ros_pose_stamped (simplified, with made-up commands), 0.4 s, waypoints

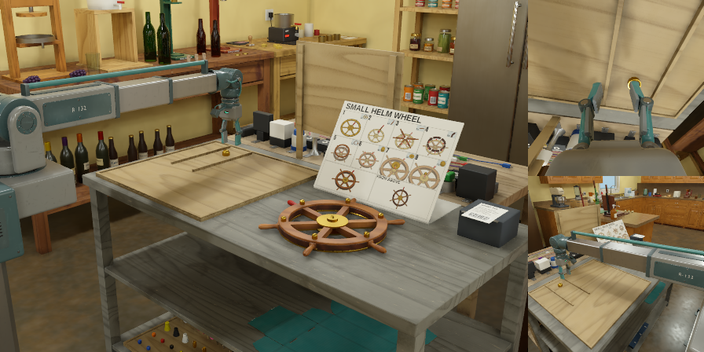R 897 104 79, 0 -1 -100, -23 97 -1, 46. Camera -558 -1486 703, 67 66 -33, 70 -72 0
pose: {position: {x: 0.8971, y: 0.1042, z: 0.0787}, orientation: {x: 0.118, y: -0.993, z: 0.003, w: 0.002}}
gripper: {position: 0.0455}

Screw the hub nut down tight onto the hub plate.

pose: {position: {x: 0.9121, y: 0.1486, z: 0.0597}, orientation: {x: 0.125, y: -0.992, z: 0.001, w: -0.002}}
